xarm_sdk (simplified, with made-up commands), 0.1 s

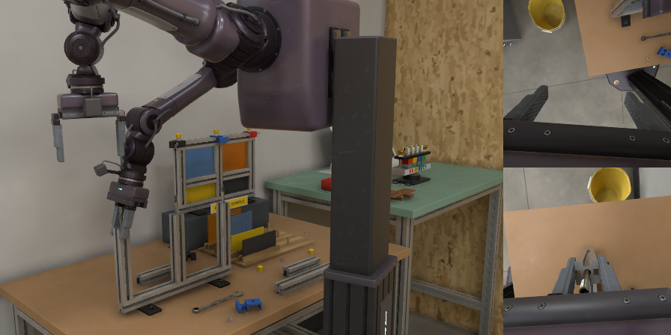R 466 133 936, 7 30 -95, 97 -25 -1, 30. L 362 306 1169, -1 0 -100, -50 -87 0, 110. Base. Camera -467 1083 1344, 49 -85 -19, -86 -50 -1
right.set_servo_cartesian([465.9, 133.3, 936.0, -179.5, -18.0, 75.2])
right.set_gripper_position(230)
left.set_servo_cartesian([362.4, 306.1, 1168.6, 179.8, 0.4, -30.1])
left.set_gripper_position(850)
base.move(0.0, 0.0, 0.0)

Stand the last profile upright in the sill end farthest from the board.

right.set_servo_cartesian([466.2, 133.1, 934.2, -179.4, -18.0, 75.2])
right.set_gripper_position(338)
left.set_servo_cartesian([362.7, 306.1, 1168.7, 179.9, 0.4, -30.1])
base.move(0.1, 0.1, 0.0)
